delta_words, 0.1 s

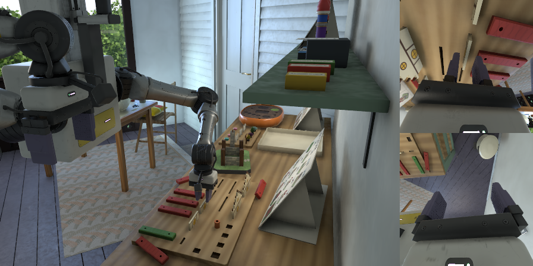R -229 189 488, 0 100 0, -27 0 -96, 94. L 1 620 1023, 0 100 0, -93 0 36, 28. Base. Camera 690, -1 34 94, 100 2 0

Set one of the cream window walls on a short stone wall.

L right 1 down 13 away 2 B500500500
